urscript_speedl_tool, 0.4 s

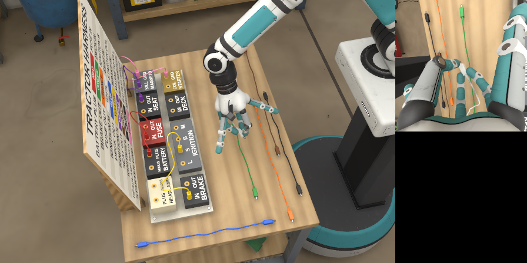R 83 1056 692, 27 89 -37, -53 46 72, 20, tips 0 -17 146, 109 -35 133, 12 14 147, -12 14 147, -113 -37 129. Base. Camera 1171, -4 84 55, 100 5 0

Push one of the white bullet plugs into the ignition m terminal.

speedl(in_tool([0.055, 0.070, -0.077, -0.42, -0.22, -0.56]), a=5)
rq_move(246)
set_thumb([0.000, 0.000, 0.000])
set_index([0.000, 0.000, 0.000])
set_middle([-0.003, 0.000, 0.000])
set_ring([0.003, 0.001, -0.001])
set_little([0.000, 0.000, 0.000])
set_base([0.000, 0.000, 0.000])
